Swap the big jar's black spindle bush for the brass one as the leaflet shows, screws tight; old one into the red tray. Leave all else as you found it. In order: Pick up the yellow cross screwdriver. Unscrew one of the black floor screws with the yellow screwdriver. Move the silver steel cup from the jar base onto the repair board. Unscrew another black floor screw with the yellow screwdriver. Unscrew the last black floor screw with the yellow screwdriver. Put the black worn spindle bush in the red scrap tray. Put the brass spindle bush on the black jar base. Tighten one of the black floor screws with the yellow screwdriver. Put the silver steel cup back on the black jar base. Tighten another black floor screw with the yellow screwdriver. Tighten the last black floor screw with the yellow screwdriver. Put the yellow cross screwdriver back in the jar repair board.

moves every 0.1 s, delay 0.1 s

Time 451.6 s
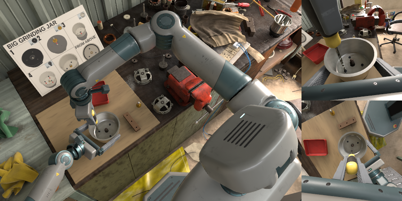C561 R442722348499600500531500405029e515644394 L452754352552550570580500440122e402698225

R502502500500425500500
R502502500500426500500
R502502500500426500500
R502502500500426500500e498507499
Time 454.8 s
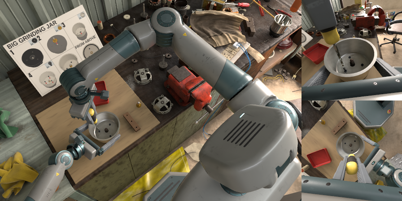C561 R442720348499600501457500410029e514639393 L452754352552550570580500440122e402698225

R502499500500574500500e498489495
R501498500500574500500
R502500500500575500500
R502503500500573500500
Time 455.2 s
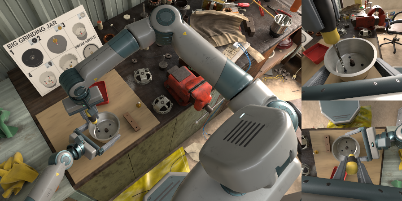C561 R442720348500600501404500473029e514636391 L452754352552550570580500440122e402698225

R502505500500555500500
R502507500500532500500
hold
hold
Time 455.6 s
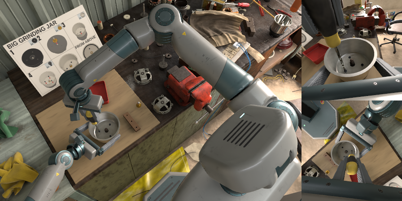C561 R442721348500600501402500521029e513634390 L452754352552550570580500440122e402698225

hold
R501502500
hold
hold
R502502500500476500500
